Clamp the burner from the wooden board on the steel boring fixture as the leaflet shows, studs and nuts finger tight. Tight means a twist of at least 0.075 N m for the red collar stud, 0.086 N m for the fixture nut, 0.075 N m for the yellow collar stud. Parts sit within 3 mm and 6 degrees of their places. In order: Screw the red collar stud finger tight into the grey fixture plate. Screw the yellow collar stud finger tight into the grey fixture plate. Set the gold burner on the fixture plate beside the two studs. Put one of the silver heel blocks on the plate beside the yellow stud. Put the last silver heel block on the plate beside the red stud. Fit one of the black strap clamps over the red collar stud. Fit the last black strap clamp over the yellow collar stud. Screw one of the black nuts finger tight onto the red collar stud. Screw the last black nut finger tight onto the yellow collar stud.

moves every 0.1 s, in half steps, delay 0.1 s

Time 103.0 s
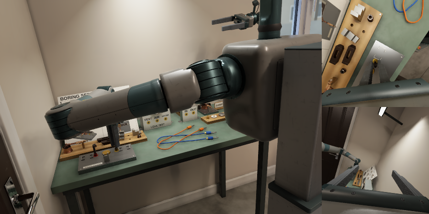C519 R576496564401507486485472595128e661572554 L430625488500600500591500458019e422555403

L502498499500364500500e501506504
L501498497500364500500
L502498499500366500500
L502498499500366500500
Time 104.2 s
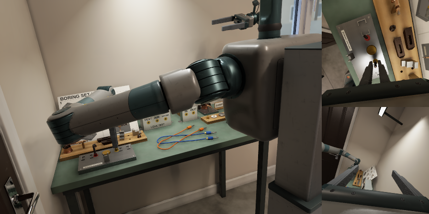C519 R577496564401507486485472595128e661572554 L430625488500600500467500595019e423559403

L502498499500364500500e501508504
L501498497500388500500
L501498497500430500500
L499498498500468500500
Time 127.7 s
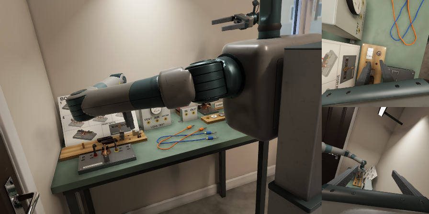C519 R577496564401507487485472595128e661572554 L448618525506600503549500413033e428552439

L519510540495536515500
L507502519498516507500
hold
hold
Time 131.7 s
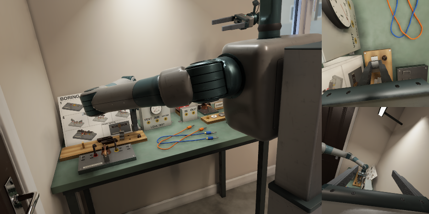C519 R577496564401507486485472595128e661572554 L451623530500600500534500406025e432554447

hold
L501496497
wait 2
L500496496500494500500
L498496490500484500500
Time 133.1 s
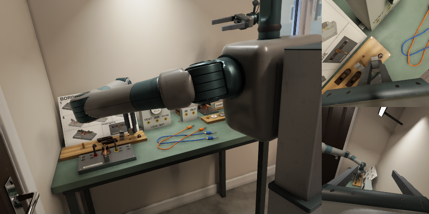C519 R577496564401507486485472595128e661572554 L447623517504600502599497484025e426555432

L489498442502370495500
L487498443505370496500
L487498443503370497500
L485496444503368497500e491498435
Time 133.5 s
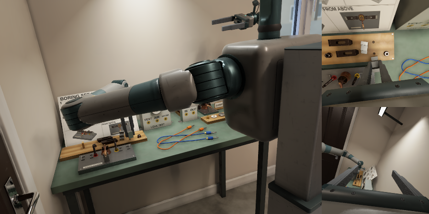C519 R577496564401507486485472595128e661572554 L445623508503600507583494555025e424557420

L487496443504368499500e492496439
L485496444506370500500e494494445
L487500443504372500500
L485502444504378500500
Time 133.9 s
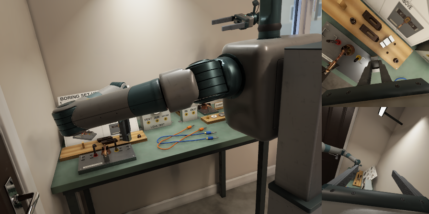C519 R577496564401507486485472595128e661572554 L442623498496599510515491598025e422556410

L489510453503398501500
L491518465503424501500
L494520479501454502500
L498516488500476500500
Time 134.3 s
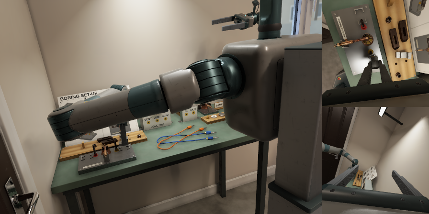C519 R576496564401507486485472595128e661572554 L440626492492599509474490596025e422557405

hold
hold
hold
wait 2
L502498499501500502500
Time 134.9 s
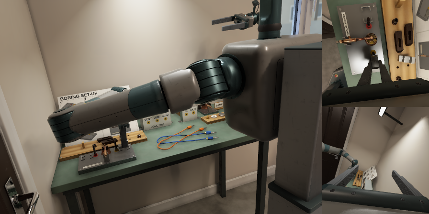C519 R576496564401507486485472595128e661572554 L440627492491599508471490595025e422558404

L504496499
hold
L504496499
hold
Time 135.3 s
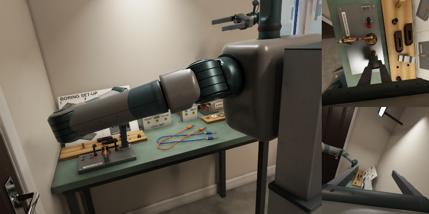C519 R576496564401507486485472595128e661572554 L440627492491599508471489595025e422558404

hold
L501500497
L499504498
L501508497500498500500
L502506499
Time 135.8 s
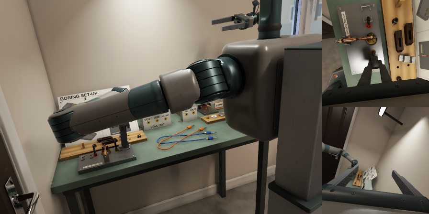C519 R576496564401507486485472595128e661572554 L440628492491599508470489595025e423558404

L504504499
L506500498
L507500495499500496500
L507500495495500493500
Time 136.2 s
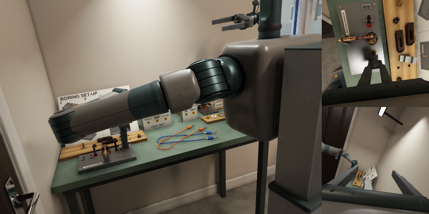C519 R577496564401507486485472595128e661572554 L441629492491599508470489595025e423559404

L503502497491500488500
L504502499488500485500
L502502499489500487500
hold
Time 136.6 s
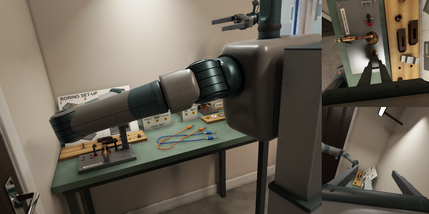C519 R576496564401507486485472595128e661572554 L441629492498600502469497595025e423559407

L502500499496500495500
L500500500
hold
hold
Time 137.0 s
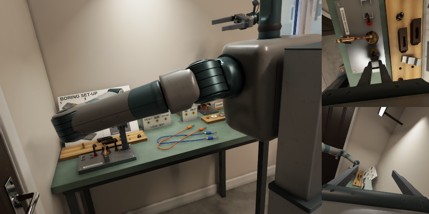C519 R577496564401507486485472595128e661572554 L441630492500600500469500595025e423559408

hold
L501502497500500500510
hold
L501500497
hold
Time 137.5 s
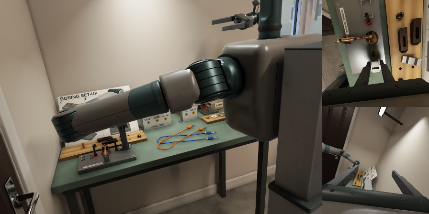C519 R577496564401507486485472595128e661572554 L441630492500600500469500595035e423560408

hold
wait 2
L500492500
L500484500
L501462497
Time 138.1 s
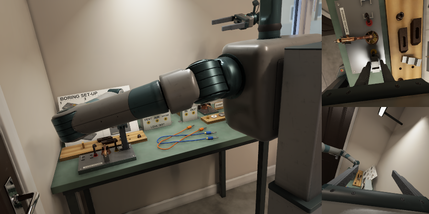C519 R577496564401507486485472595128e661572554 L441629492500600500469500595035e423559408

L501440497
L500424500501504502500
L500422504500512504500
L493440515498532511500e497474531
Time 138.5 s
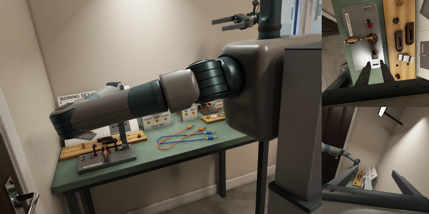C519 R577496564401507486485472595128e661572554 L440617492499600500473499596035e422556409

L486460526496554518500
L479480540497578527500
L475490552501594532500
L475494558505604537500
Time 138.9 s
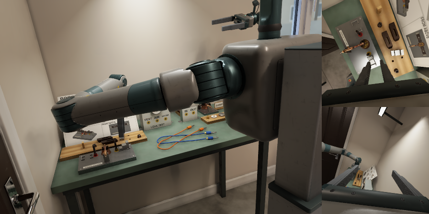C519 R577496564401507486485472595128e661572554 L438614498487599502509499600035e422553415

L474494563511608536500
L478494566517610534500e497494482
L478496568523610532500e496496461
L483504570528610528500e496496448
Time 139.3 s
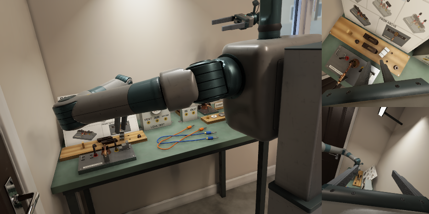C519 R577496564401507486485472595128e661572554 L434613509475594523566499575035e422552414

L487512569530608523500
L491518563532600518500
L492518554530588512500
L494514536524562506500
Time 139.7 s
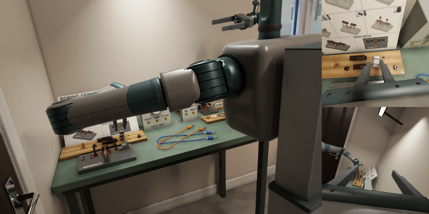C519 R577496564401507486485472595128e661572554 L432616520487586550597500525035e421553404

L498506522516538503500
L502502510509518501500
hold
L502498499
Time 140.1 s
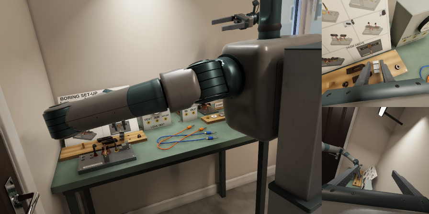C519 R576496564401507486485472595128e661572554 L432617524495582557600500509035e421553401

hold
hold
L501512497
L501528497
L501542497
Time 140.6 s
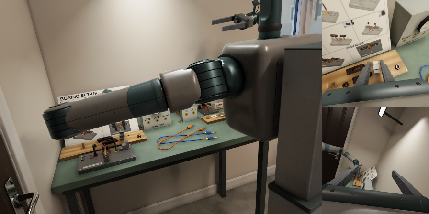C519 R577496564401507486485472595128e661572554 L432618523495582557600500509035e422554401

L501544497
L502540499
L502532499
L502524499
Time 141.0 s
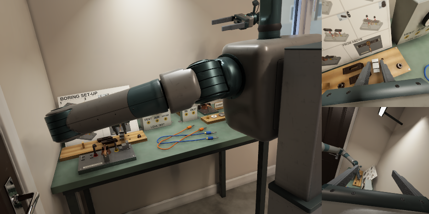C519 R576496564401507486485472595128e661572554 L432626523495582557600500509035e422557402

L501514497
hold
hold
hold
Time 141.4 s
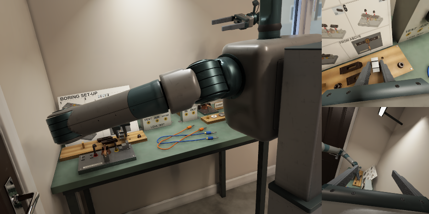C519 R577496564401507486485472595128e661572554 L432628523495582557600500509035e422558402

L502498499500500500465
hold
hold
hold
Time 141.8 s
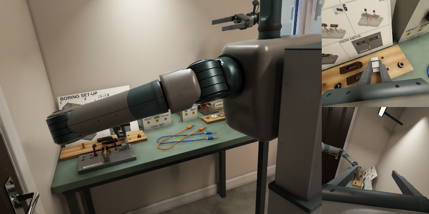C519 R576496564401507486485472595128e661572554 L432628523495582557600500509025e422558402

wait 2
L502494499
L502492499
L502484499
L501478497
L501470497
L501466497
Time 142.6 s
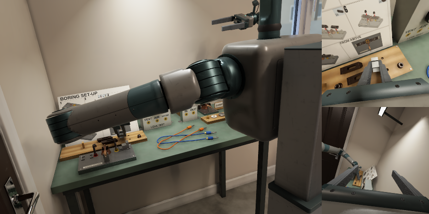C519 R576496564401507486485472595128e661572554 L432627523495582557600500509025e422557402

L501464497
L501468497
L502478499e498488505
L502488499
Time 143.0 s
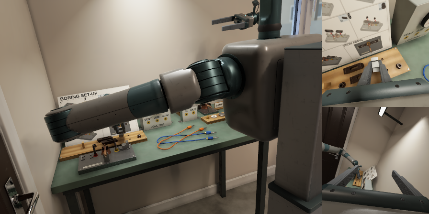C519 R576496564401507486485472595128e661572554 L432622523495582557600500509025e422555401

hold
hold
hold
L498490494500496500500
L491482486502486499500
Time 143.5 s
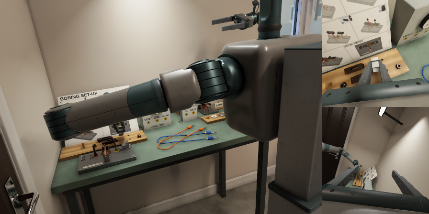C519 R576496564401507486485472595128e661572554 L432621523495582557600500509025e422554401

L473462467501464497500
L455444447503438497500
L433430423505412496500
L420428406507392497500
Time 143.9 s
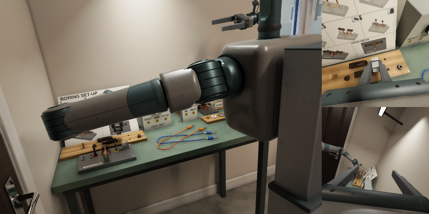C519 R576496564401507486485472595128e661572554 L425614516480582554593498537025e421552396

L413442393507380497500e499490485
L411460388508376499500e499494509
L412478383509374501500
L414490383508374504500
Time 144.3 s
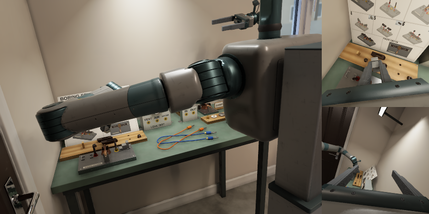C519 R577496564401507486485472595128e661572554 L412607501453581537555494583025e421551394

L421494384508378504500
L430498392506388504500
L448510413504412505500
L466524438501438504500
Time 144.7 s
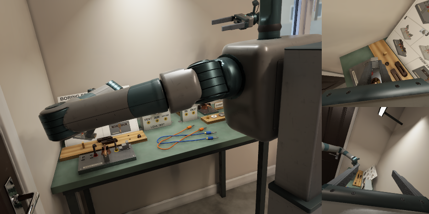C519 R576496564401507486485472595128e661572554 L398606483439579502491490599025e421553399

L484550463501464502500
L493570481e505524513
L499580492
L501576497
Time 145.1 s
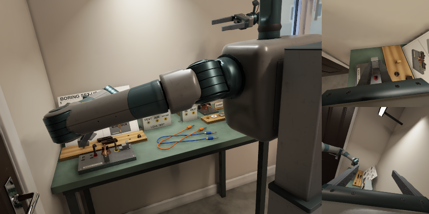C519 R576496564401507487485472595128e661572554 L395615477439578489470490595025e422557400

L504556499
L504536499
hold
hold
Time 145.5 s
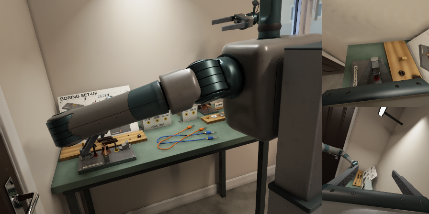C519 R576496564401507487485472595128e661572554 L395624477439578490470490595025e423560401

L502498499
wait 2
L502500499501500502500
L502504499
L504506499
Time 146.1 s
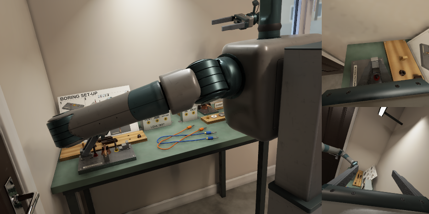C519 R576496564401507486485472595128e661572554 L395625477439578490470489595025e423560401

L504506499
L506502498
L507500495498498501500
L507500495497498499500
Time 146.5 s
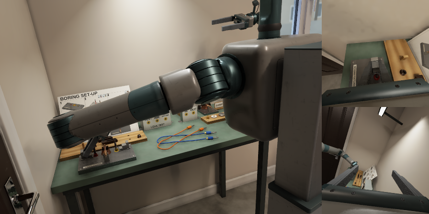C519 R576496564401507486485472595128e661572554 L395627477438578490471489595025e423561401

L506500498493500494500
L504502499490500491500
L502500499489500487500
L502500499489500489500
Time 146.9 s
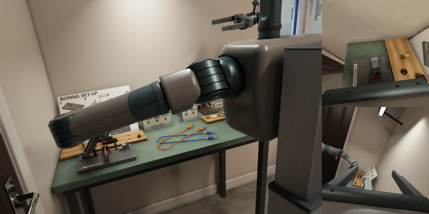C519 R576496564401507487485472595128e661572554 L395627477441580486470494595025e423561403

L500500500493500492500
L500500500496500495500
L500500500
L500500500
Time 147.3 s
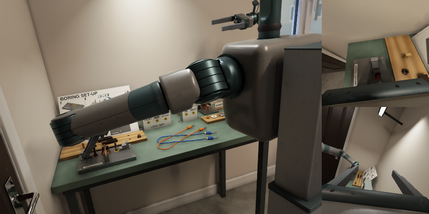C519 R576496564401507486485472595128e661572554 L395628477445582483469500595025e423561405

hold
hold
L500500500500500500510
hold
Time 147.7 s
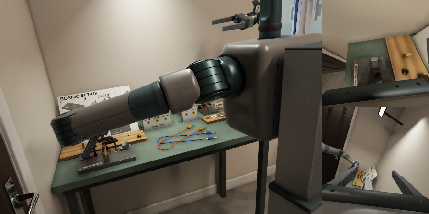C519 R577496564401507486485472595128e661572554 L395628477445582482469500595028e423561405

hold
hold
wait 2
L501494497
L501486497
